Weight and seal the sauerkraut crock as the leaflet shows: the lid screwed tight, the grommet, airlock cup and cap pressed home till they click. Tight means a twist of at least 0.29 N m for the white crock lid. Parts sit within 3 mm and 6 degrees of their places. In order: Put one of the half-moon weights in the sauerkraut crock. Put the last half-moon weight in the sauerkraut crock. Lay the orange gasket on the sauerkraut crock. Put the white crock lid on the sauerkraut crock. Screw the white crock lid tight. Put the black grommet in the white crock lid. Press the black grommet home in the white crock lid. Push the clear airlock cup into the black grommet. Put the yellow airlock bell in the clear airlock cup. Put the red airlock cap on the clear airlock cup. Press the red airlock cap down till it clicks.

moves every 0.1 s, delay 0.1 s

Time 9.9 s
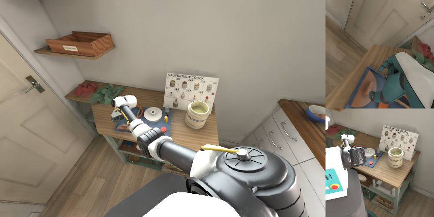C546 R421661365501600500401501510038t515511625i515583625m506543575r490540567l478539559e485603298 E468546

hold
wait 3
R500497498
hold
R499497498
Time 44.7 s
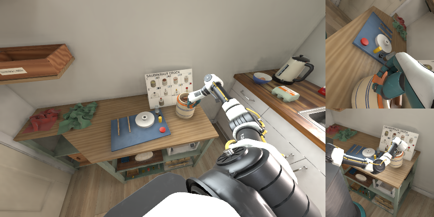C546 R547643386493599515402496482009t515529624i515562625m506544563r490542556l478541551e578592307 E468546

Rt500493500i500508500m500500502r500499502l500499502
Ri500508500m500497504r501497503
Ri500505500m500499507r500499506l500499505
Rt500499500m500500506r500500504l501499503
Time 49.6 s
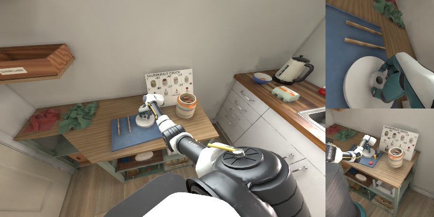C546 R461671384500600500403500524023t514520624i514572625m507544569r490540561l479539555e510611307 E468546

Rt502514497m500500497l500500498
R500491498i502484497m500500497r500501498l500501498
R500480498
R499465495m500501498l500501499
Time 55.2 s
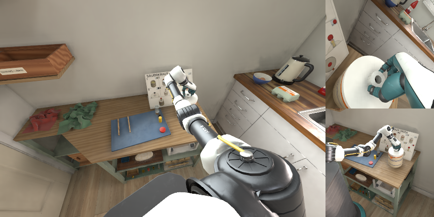C546 R544633408501600498598499521022t524521624i514571625m507545563r490543556l478541551e525595323 E468546

R499498499t496525493i504474492
Rt498512498i501488498
Rt501500500i500501500
Rt501498500i500502500
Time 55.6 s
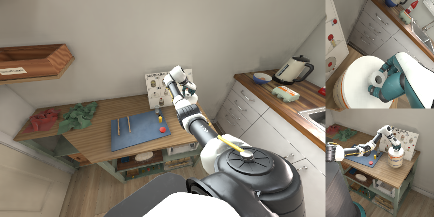C546 R544633408501600498598499521023t523521624i514572626m507545563r490543556l478541551e525595323 E468546

Rt501496500i500504500
Rt498494500i501505500m500499504r500498502l500499502
Rt495496500m500499506r500498506l500498505
Rt494499500i501501500m500500506l500499504
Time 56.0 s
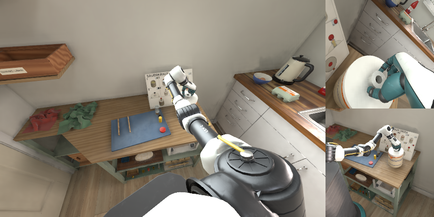C546 R544634408501600498598499521030t523516624i514577626m507544564r490542557l478541551e525595323 E468546

Rt494498500i500502500m500500506
R500498499500493500500t496497500i500503500m500500505r500500502l500500502
R500498500500482501500m500500504r500500502
R500498500500469501500t499499500
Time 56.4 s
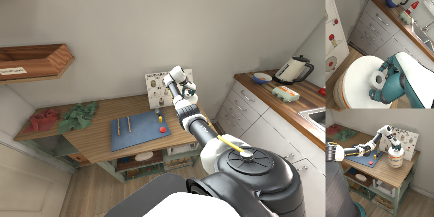C546 R544633408501600498597499524034t516513624i515580626m507544572r490540562l478540556e525595323 E468546

R500498499500458501500r500500502l501500502
R500498499500450500500r500500502
R499498499501446500500
R499497499501444500500l500500501
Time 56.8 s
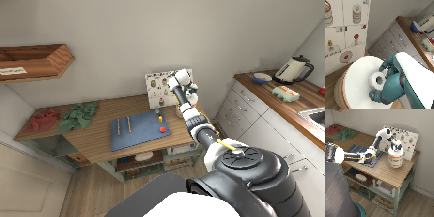C546 R544634409501600498571501570036t515512624i515582626m507544574r490540565l479539558e538606315 E468546

R498497498500444501500
R498497498500445501500r500500501
R499498498500446501500t500501500i500499500
R499498499500449501500t500504500i500496500
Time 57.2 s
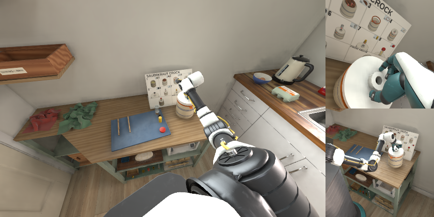C546 R543634409503600499502501600036t515512624i515582626m507544574r490540566l479539559e559606309 E468546

R499497499500452502500t501516498i502485498m500500498r500500498l500500499
R499497499501460502500t500507499i501494499m499500500r500500499l500499500
R500497499501470501500t499499500i499502500m500500501r499500500
R500497500500481501500t497503500i499497500m500500501
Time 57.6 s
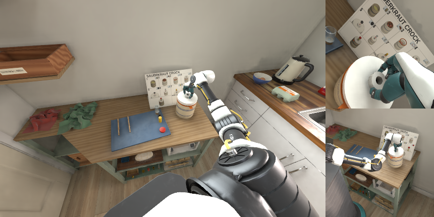C546 R543634409502600501440500580026t517518624i516573625m506544573r491540565l478539559e567598312 E468546

Rt499514498i501486498m500500498r500500498l501501498
Rt501525495i503476494m500500497r500500497
Ri503480495m500500497r500500497l501501497
R499498499500506500500t501527493i503478493m500500497r500500497
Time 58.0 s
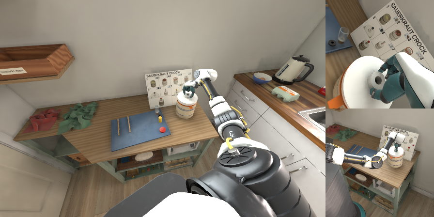C546 R543634409501600501427500569025t516518624i515570625m506544572r490540564l479540557e565595314 E468546

R499498499500516500500t501519496i502485496m500500497r500500497l500500498
R499498499500528500500t501516497i501487497m500500497r500500497l500500498
R500498499500538500500t502520496i501484496m500500497r500501497l500500498
R499498499501544500500t503518496i501485496m500500497r500501497l500501498
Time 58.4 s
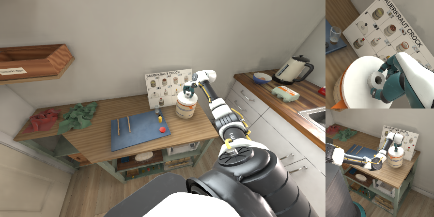C546 R543633409501600501442500582025t515518624i516571625m506544568r490540560l479540555e567598311 E468546

R499498500501549500500t503521495i502482495m500500497l500501498
R500499500500552500500t504524494i503479494m500500497r500501498l500501498
R500498500500554499500t503528493i503476493m500501498
R499498500500554499500t504531491i504473491m500501498r500501499l500501499
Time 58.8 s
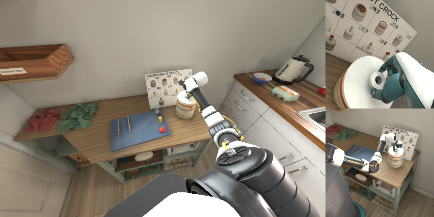C546 R543634409501600500504500600024t515518624i515571625m506544564r490541557l478541552e559606309 E468546

R499498500499554499500t504533490i504471489r499501499
R499498500499553499500
R499498499500552499500t506533490
R499498499500547499500i504472490r500501500
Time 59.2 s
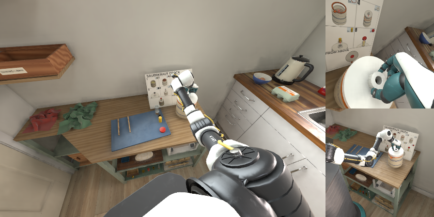C546 R544634409500600498571501571024t514519624i515570625m506545562r490543556l478542551e539606315 E468546

R499498499500537499500
R499498499499525499500
R499498499500512500500
R499497499500504500500
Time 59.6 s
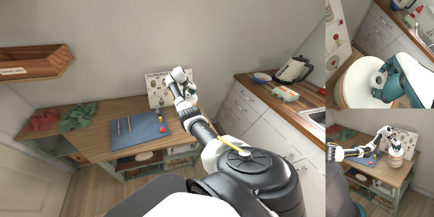C546 R544634409500600498597500526024t514519624i514570625m506545562r490543556l478542551e526596323 E468546

hold
hold
R499498498
hold
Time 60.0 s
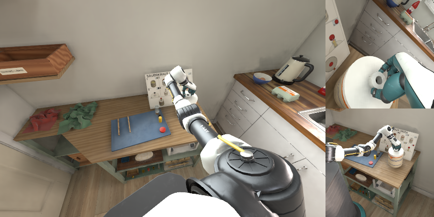C546 R544634409500600498598500522024t514519624i514571625m506545562r490543556l478542551e525594323 E468546

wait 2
Rt504525493i504477493
Rt501509499i501492499
Rt500499500i500501500
R500498499t500497500i500503500
Rt500495500i500504500
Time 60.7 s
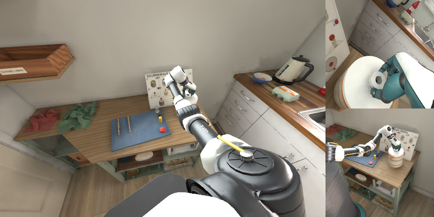C546 R544634409500600498598500522026t515518624i514572625m506545562r490543556l478542551e525595323 E468546

Ri501505500m500499505r500498503l501498502
Rt501499500i501503500m500498507r500499503l500499503
Rm500499509r500498506l501498505
R499498498500499500500t500498500i500504500m500500506r500500504
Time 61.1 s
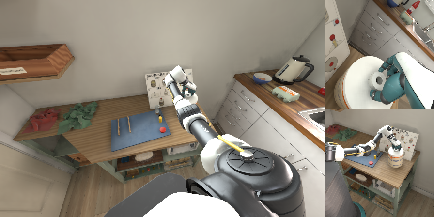C546 R544634409500600498598500522032t515514624i515578625m506544567r490542558l478541553e525595323 E468546

R499498499500490500500m500500504r500500504l500500502
R499498499500479500500t500498500m500500502r500500502l500500502
R500498499500466500500r500500502
R499498499500455500500r500500502
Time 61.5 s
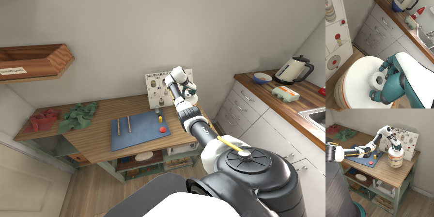C546 R544634409501600498594500535035t515512624i515581625m506543573r490541563l478540557e528598321 E468546

R500497498500448500500l500500502
R499497498501446500500r500499501
R499497498501445501500r500499501l501500501
R498498498500445501500
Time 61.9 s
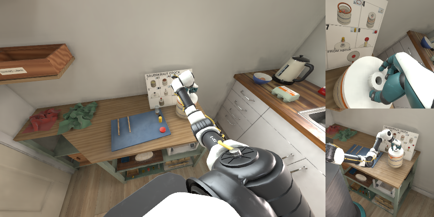C546 R544634409502600499551500586036t515512624i515581625m506543574r490541565l478539559e545608312 E468546

R499498499500445501500
R499498499500447501500t500504500i500496500
R499497499500450501500t501508500i501492500
R499497498500454501500t500503500i500497500
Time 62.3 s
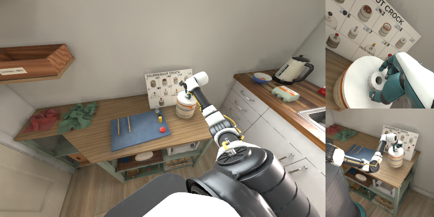C546 R543634409503600500478501598034t515513624i515581625m506543574r490540566l479539559e563604309 E468546

R499497499501463502500t500509499i501491499r500500499
R500497499501473502500t499499500i500498500r500500501
R500497500500484501500t499505500i500495500r500500499
R500498500t499514498i501489498m500500497r500500497l500500498
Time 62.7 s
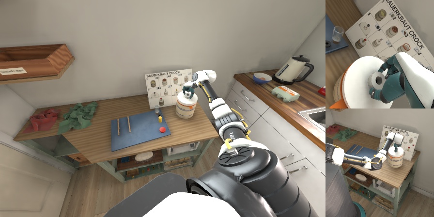C546 R543634409501600502432500573027t517517624i516572625m506543574r490540566l479539559e566597313 E468546

Rt501519496i502483496
R499498498500501500500t500519496i501486496m500500497r500500497l501500497
R499498499500509500500t501529492i503476492m500500497r500500497
R499498499500520500500t502530491i504475491m500500497l501500498
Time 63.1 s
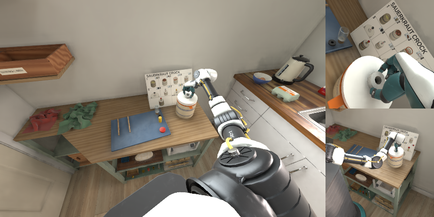C546 R543634409501600501427500569024t516518624i516571625m506543571r490540563l479539557e565596314 E468546

R500498499500532500500t502524494i503480494m500500497r500500497l500500498
R499498500500540500500t503527493i502477493m500500497l500500498
R499498500500546500500t505530491i502474491m500500497r500501497l500500498
R499498500500551500500t505532490i503472490m500500497l500501498
